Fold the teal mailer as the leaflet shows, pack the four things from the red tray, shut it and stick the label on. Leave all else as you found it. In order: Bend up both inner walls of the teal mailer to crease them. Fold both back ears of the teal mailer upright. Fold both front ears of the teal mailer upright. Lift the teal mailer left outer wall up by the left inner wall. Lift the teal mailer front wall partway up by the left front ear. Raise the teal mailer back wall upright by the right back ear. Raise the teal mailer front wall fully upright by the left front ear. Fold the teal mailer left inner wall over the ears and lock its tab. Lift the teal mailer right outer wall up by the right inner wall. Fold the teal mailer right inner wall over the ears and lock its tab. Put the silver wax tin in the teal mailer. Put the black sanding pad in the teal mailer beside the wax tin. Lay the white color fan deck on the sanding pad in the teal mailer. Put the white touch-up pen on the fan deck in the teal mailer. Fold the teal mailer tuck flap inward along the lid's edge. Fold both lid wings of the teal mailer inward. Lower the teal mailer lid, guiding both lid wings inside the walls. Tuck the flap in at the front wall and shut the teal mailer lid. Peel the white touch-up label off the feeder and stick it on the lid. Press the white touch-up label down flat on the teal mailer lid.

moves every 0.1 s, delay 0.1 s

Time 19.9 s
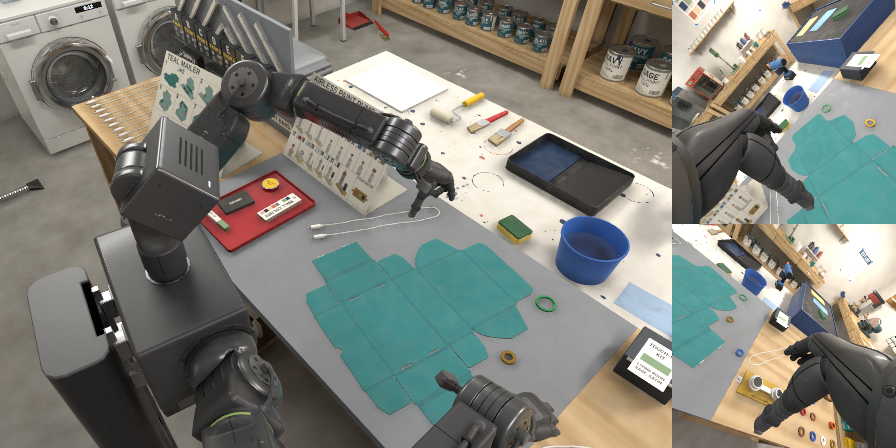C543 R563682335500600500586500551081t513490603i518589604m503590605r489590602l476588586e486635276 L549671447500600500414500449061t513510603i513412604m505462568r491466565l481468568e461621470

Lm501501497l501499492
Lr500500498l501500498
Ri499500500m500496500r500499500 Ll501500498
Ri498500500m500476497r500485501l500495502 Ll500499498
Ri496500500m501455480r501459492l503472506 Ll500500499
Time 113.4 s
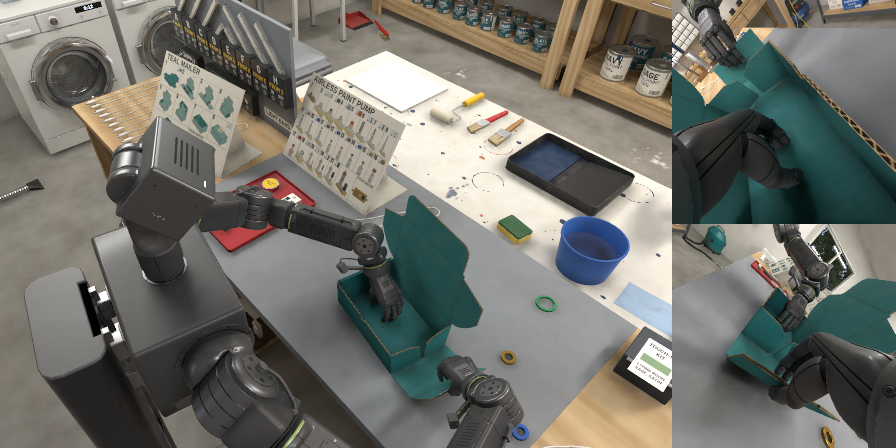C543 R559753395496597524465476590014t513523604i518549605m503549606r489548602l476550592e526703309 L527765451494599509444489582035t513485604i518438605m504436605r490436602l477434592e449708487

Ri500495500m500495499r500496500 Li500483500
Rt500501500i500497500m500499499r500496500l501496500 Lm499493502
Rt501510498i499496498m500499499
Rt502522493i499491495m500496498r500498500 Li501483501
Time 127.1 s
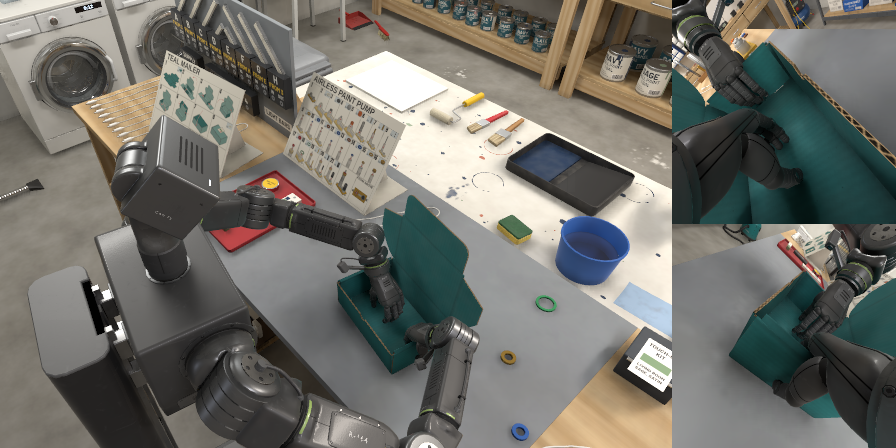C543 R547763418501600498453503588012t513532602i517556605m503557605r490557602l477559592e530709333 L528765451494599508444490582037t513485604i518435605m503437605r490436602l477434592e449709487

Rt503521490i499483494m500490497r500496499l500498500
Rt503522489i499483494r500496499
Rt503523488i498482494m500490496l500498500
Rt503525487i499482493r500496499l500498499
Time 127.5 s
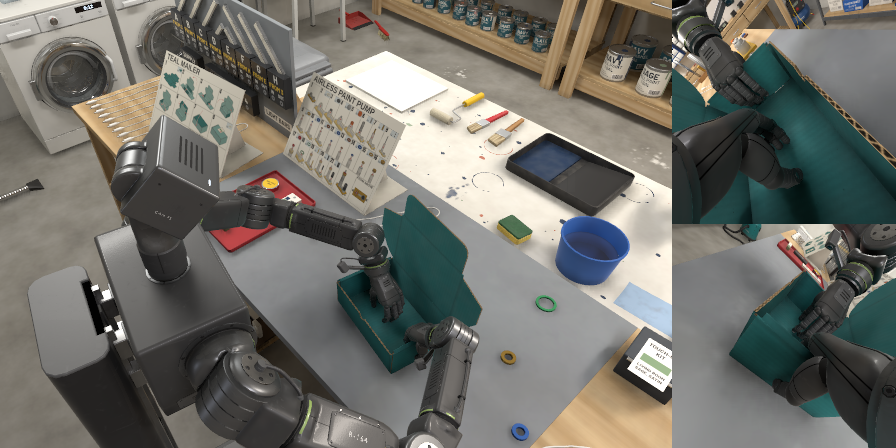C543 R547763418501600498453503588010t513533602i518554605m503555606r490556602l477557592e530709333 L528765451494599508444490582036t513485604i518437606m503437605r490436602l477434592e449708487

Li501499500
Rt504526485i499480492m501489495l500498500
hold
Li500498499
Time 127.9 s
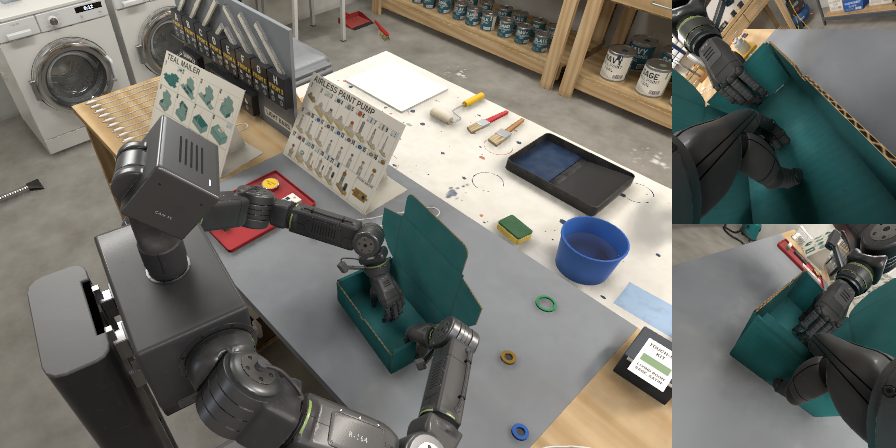C543 R547763418501600498453503588008t513534602i518554605m503555605r489555602l478555591e530709333 L528765451494599508444490582036t513485604i518437606m503437605r490436602l477434592e449708487

hold
hold
R500500499t504525486r501496499l500498500 L497507501502500501500
R500501498501501501500 L496512502503500502500
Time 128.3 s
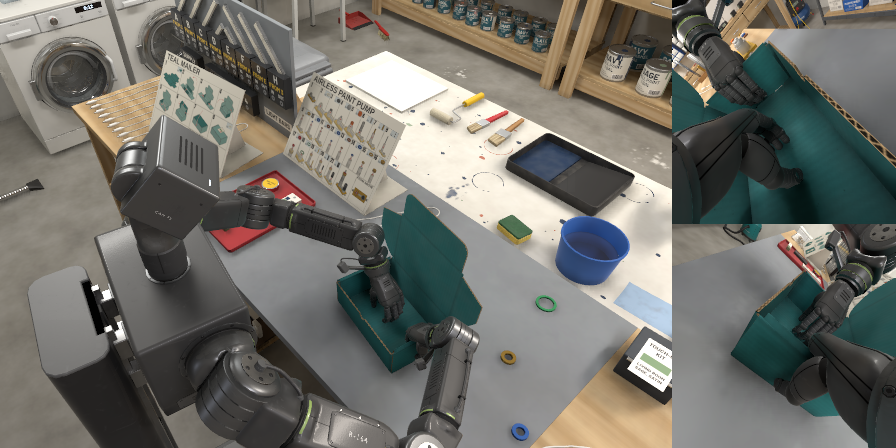C543 R547763418501600498453502588007t512534601i515553605m503554605r489555602l477555592e530709333 L528765451494599508444490582036t513485604i518436605m503437605r490436602l477434592e449709487

R500501498502501501500 L496513502i500499501
R501500498502501501500l500497499 L496513502503500502500m500499501
R501500499
L496513503i500498502
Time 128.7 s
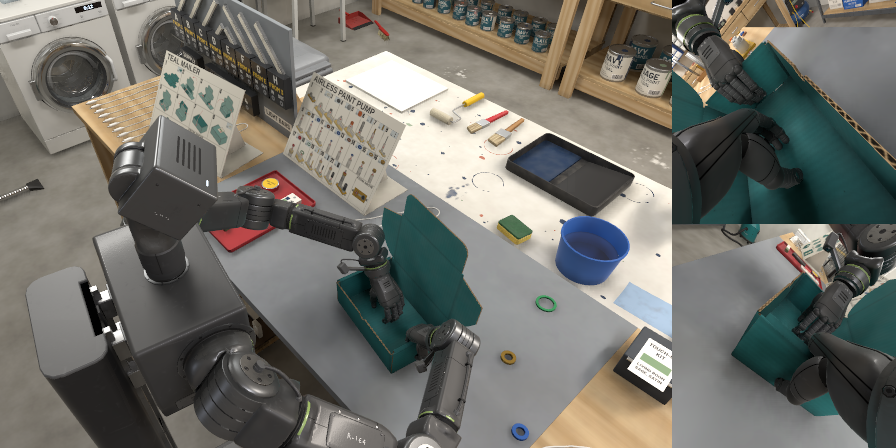C543 R547763418500600500453500588006t512535601i514553605m503554605r490555602l477554592e530709333 L528765451494599509444489582035t513485604i518437604m503437604r490436602l477434592e449708487

Lm501498502
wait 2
R501503501500500500500 Lm501497501
R501506501t505523487i502480492r500496499 Li500497502
R501508502
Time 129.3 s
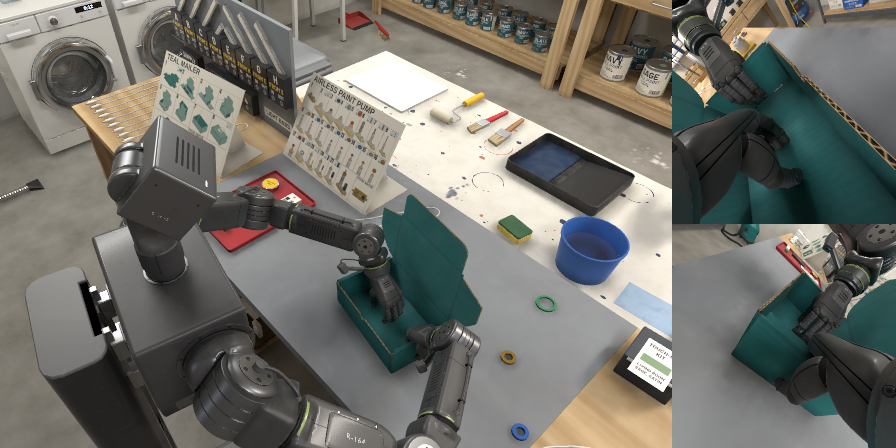C543 R547763418500600500453500588005t512535601i514553605m503554605r490555602l477554592e529709333 L528765451494599509444489582035t513485604i518437605m504438605r490436602l477434592e449709487

R501510501500500500500 Lm500497501
R501511501 Lm500497501
R501513501 Lm499497501
R501515501 Li502496501
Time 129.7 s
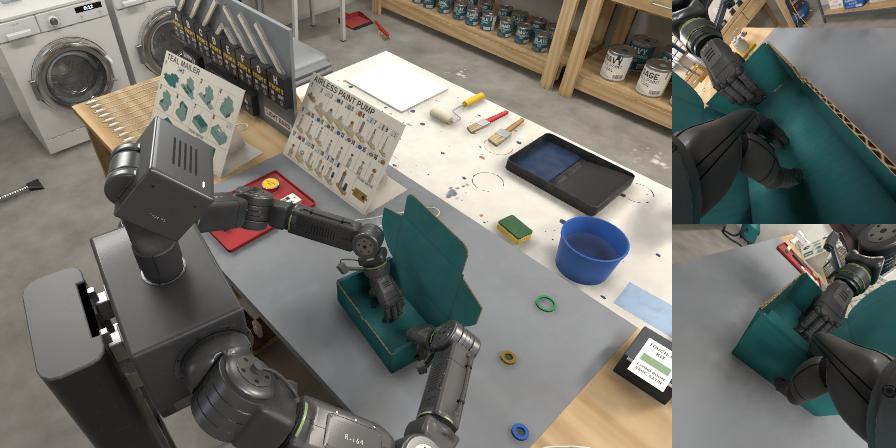C543 R547764418501600501453499588004t512535601i514551605m503552604r490553601l477553591e529710333 L528765451494599509443489582036t513485604i517437605m504436605r490436602l477434592e449709487

R501516501
R501517501
R501518501
R501518500 Li503497502
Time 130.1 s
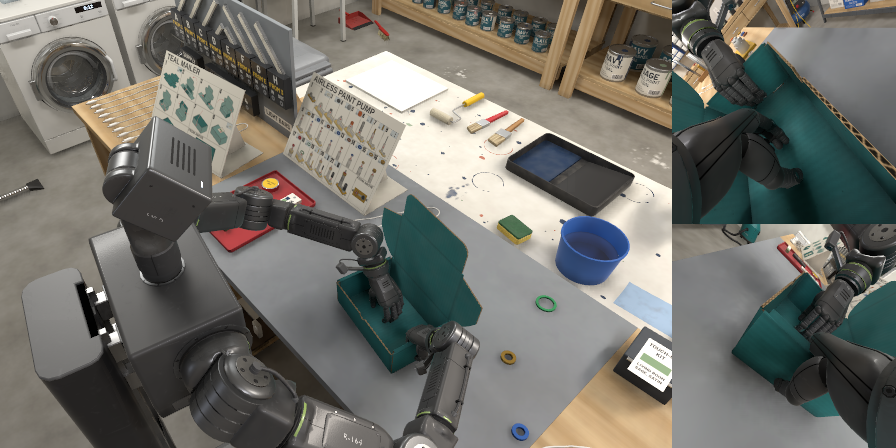C543 R547764418501600502453499588004t512534601i514550604m503551603r490552601l477552591e529710334 L528765451494599509443489582037t513485604i516436605m504436605r490436602l477434592e449709487

hold
Lm499499501
Li504497501
Rt504526486i503484494m500493499r500498500
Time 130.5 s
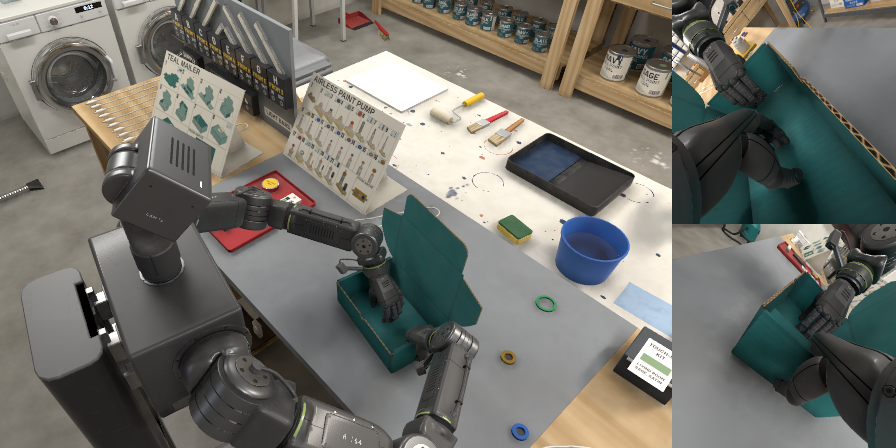C543 R547764418502600502453499588004t512534602i514549604m504550603r490552601l476552591e529710334 L528765451495599509443489582037t513485604i517437606m503435606r490436602l477434592e449709487

Li504497500
Lm500500499
hold
Rt498496499m501493497r500498499
Rt496483500 Lm500501500
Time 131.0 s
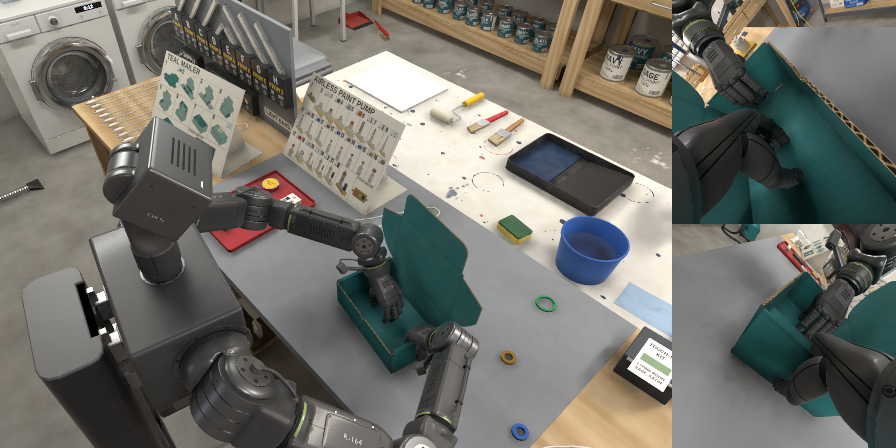C543 R547764419502600502453499588004t513534602i518549604m503550604r490551601l477552591e529710333 L528765451495599509443489581037t513485604i518436605m503435605r490436602l477434592e449709487

R501517499
Rt498488499r500499500
Rt499496500
Rt500504501 Li502500501
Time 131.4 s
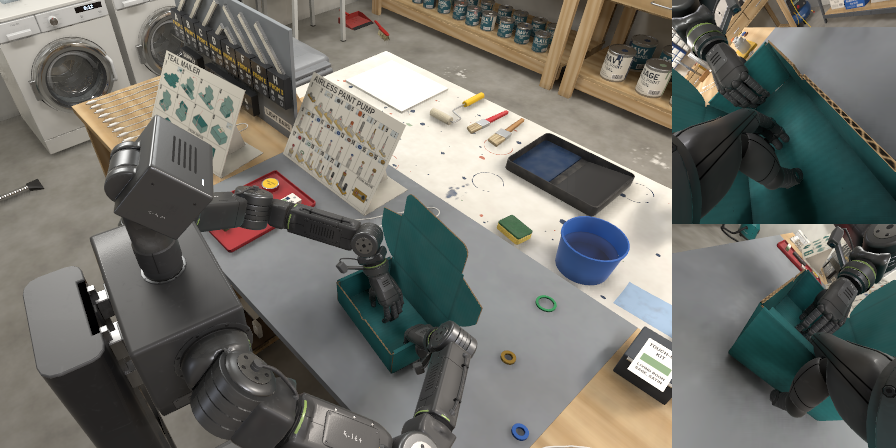C543 R546766420502600502453499588014t510518602i518544603m504545602r490550600l476551591e529711334 L528765451494599509443490581037t513485604i518434605m503436605r490436602l477434592e449709487

hold
Li502500501
Li502501501
hold
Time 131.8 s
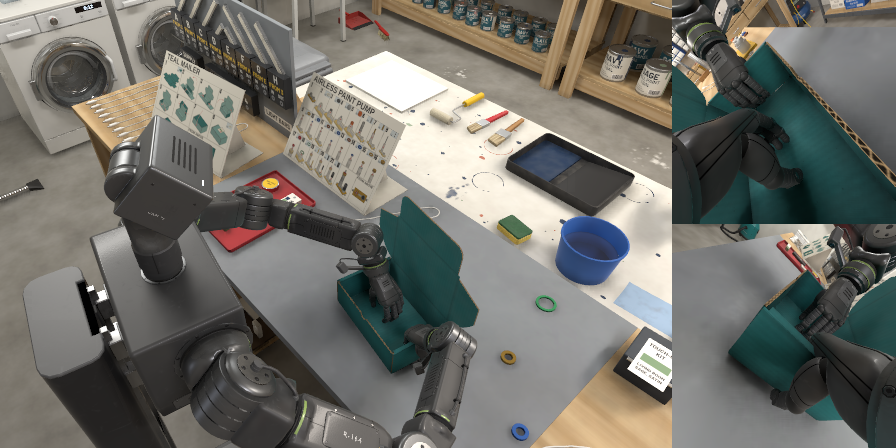C543 R546766420502600502453499588011t510521603i518544603m504546602r490549601l476551591e529711334 L528765451494599509443489581037t513485604i518435605m503436605r490436602l477434592e449709487

hold
R503514495
R502516495 Li502502502
R502517496
R502518496
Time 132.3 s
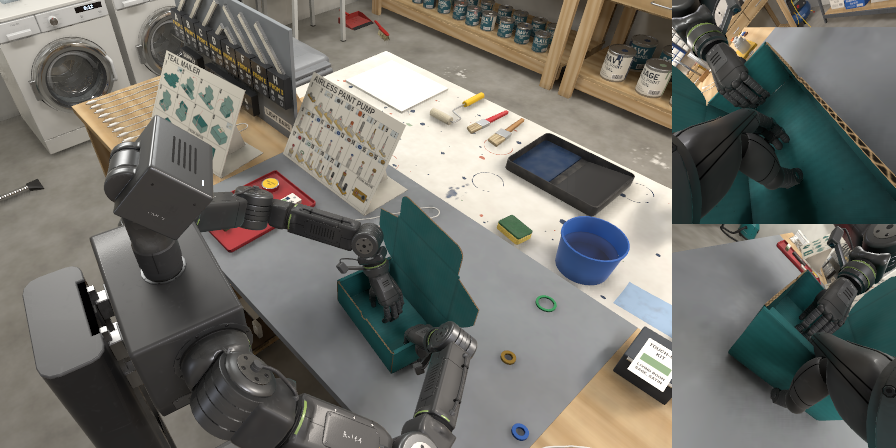C543 R546766420502600503453499588010t510522603i518544603m504545602r490549601l476551591e529711334 L528765451494599509443489581037t513485604i518435605m503436605r490436602l477434592e449709487

Li501502501
hold
R503517495
hold
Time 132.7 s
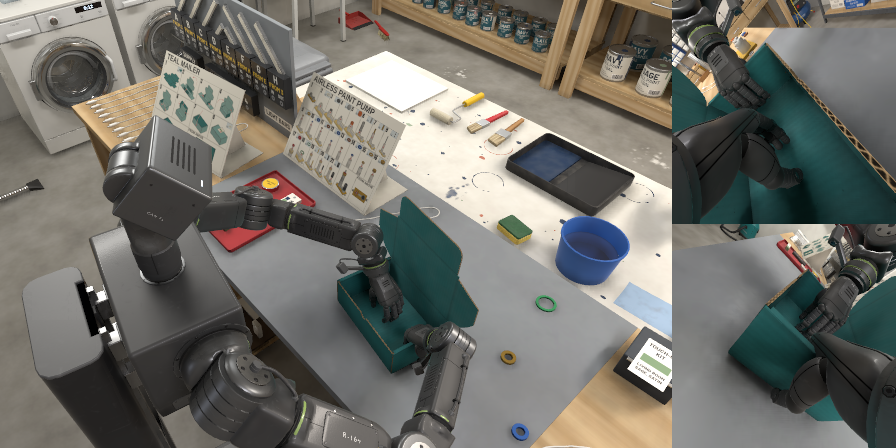C543 R546766420502600503453499588010t510522603i518543603m504545602r490549601l476551591e528711334 L528765451494599509443489581036t513485604i517436606m503436605r490436602l477434592e449709487

Li502501500
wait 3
R501514496t501502500i499493497 Lt500503500i503499501m500497500r500497500l500497500
R500511498t500501500i500497499m500499500 Lt500509500i503492501m500491500r500491500l500491500
R500507499t500499500i500501500m500501500r500501500l500501500 L496514504t500514500i504484500m500486500r500486500l500488498
R500504499t500497500i500501500m500502500r500502500l500502500 L495513506503499503500t500515500i504478499m500484500r500485500l500488497
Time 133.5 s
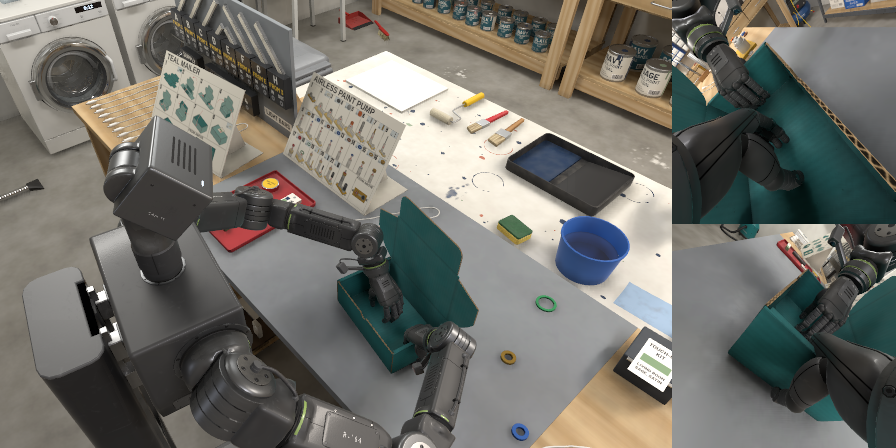C543 R546766420502600502453499588009t510523603i518543603m504545602r490549601l476551591e528711334 L528765451494599509443489581044t513490605i518435605m503432605r490430602l476427592e449709487

R500499498499499503500t500496500i500502500m500502500r500503500l500503500 L495509505t500511500i504476499m500482500l500492497
R501493497502499504500t500496500i500502500m500503500r500503500l500503500 L496503503i503475498m500483500
R502483497504499505500t500494501i500508501m500508501r500508501l500507500 L498490500i503475496m500487500
R502472496505500504500t501495501i500514502m500513502r500510501l500510501 L499474498i502476493m500494499
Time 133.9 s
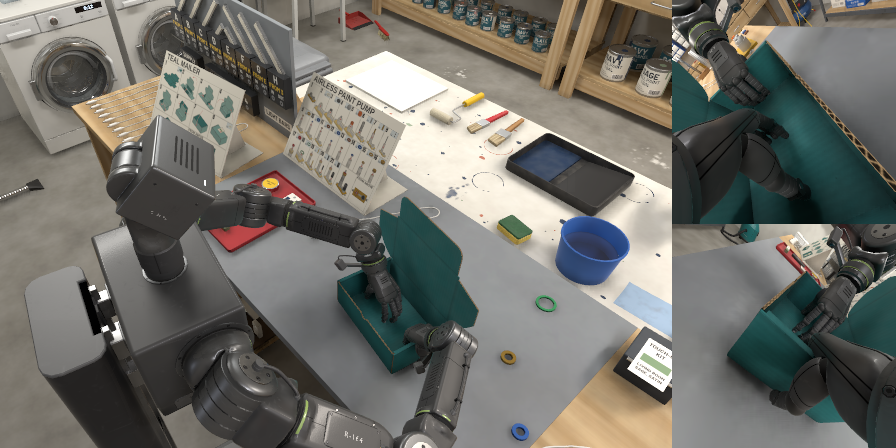C543 R546765420500600503453497588016t510519603i518546603m504548602r490552601l476555591e529711334 L526764453493599509442488581075t513504605i520418606m503414605r490418602l476418589e448708488

R500460496504500503500t502497501i500514502m499512502 L499455498i499497499m500496500
R498452497503500502500t502500501m499508502r500505501l501505500 L498442499i497509503m500505501
R497449499501500501500 L497441499i497512504m500508501e505472513
R498450498500501500500i499502500m500502501 L496445503500499500500i498509502e504467515
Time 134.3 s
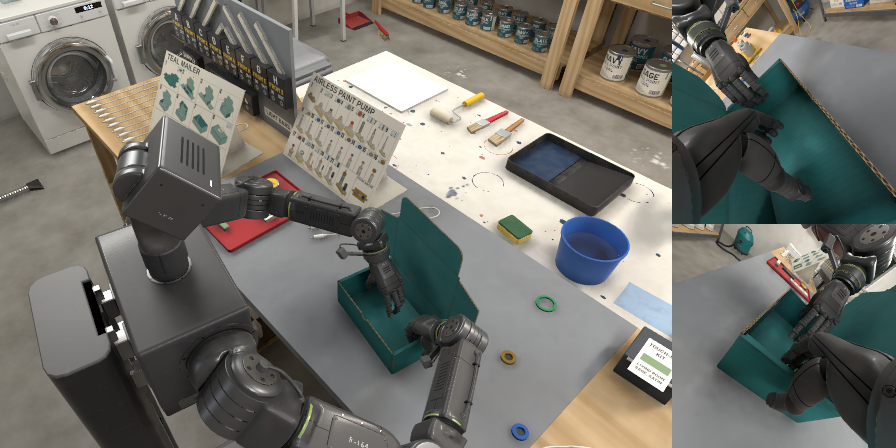C543 R547752419496600507453492588033t512515604i518561605m503561605r490562602l476564592e530708330 L527751453492599512443486581079t513504605i519411604m503413605r490418602l476417589e448704491

R504456484503506501500 L489461519498493501500e490471520
R509461467507512502500 L479477537497485503500
R512466453511517503500t501500500e488483440 L471489550496478504500
R513466447513519504500e482480435 L467493556496475504500
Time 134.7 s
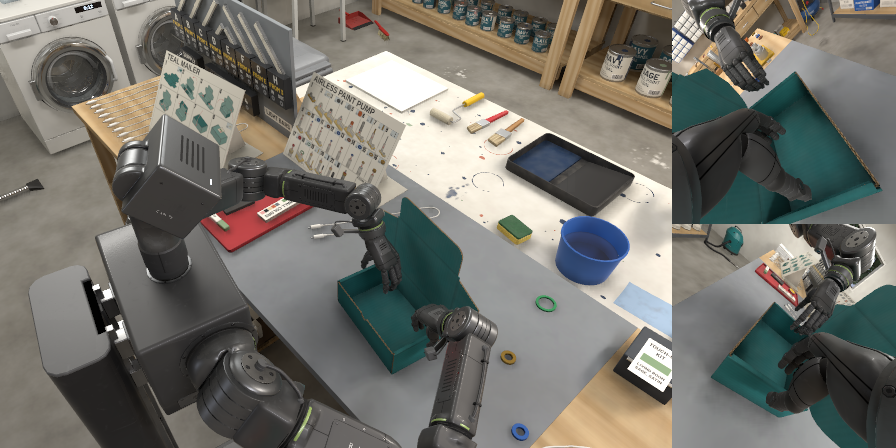C543 R549738414496599512460488591034t512516604i517562605m504562605r490563602l477564592e531702324 L523739460490599509435486575074t513504605i518418605m503417605r490418602l476417589e445695497

R514467445514520504500e478476436 L466495557497475504500
R515468445514520504500 L466496558497475503500
R515469445514520504500 L467496557497474503500
R514470448513518504500 L467497556498474502500
